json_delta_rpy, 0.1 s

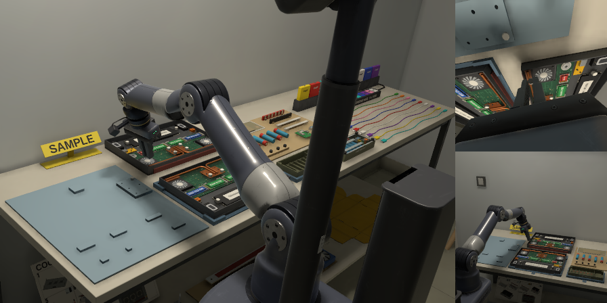R 723 -146 71, 4 -32 -95, 99 14 0, 11. Base. Camera -409 768 809, 59 -67 -44, -71 -70 10

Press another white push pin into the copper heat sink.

{"arm": {"position": {"x": -11.9, "y": 7.7, "z": 0.3}, "rotation": {"roll": 7.3, "pitch": 1.1, "yaw": 0.1}, "grip": 0.06}}
